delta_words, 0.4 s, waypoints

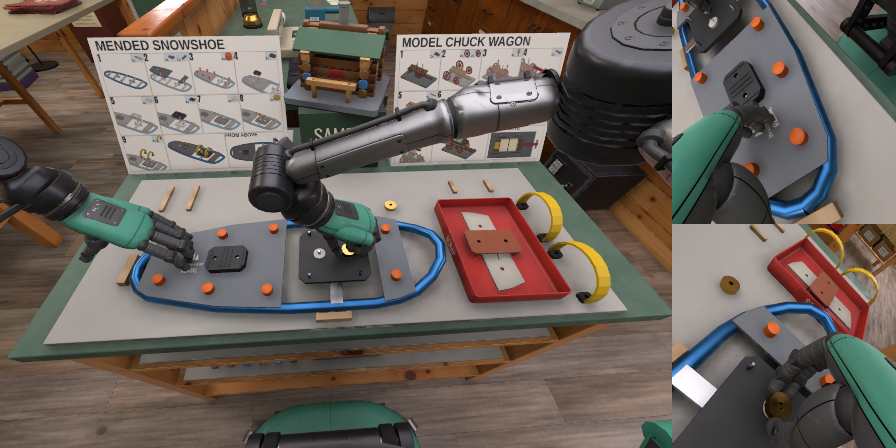R 27 402 273, 1 100 -1, 98 0 21, 21, tips 11 27 124, 25 61 125, 6 65 126, -10 43 56, -22 42 51. L -341 403 238, -24 97 -1, -97 -24 -6, 96, tips 15 29 114, 21 -122 114, 4 -122 115, -13 -123 111, -29 -119 90. Base. Head -3 43. Camera 1280, 1 78 63, 100 -1 0

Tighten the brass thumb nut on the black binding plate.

R away 1 ccw 40 open 12t503495499i500509500m500505499r500499504l501498505 L left 3 down 5 near 1 tipnear 1 cw 1 tipleft 2t501500500i500500500m500504503r500500500l500499499 B500500500
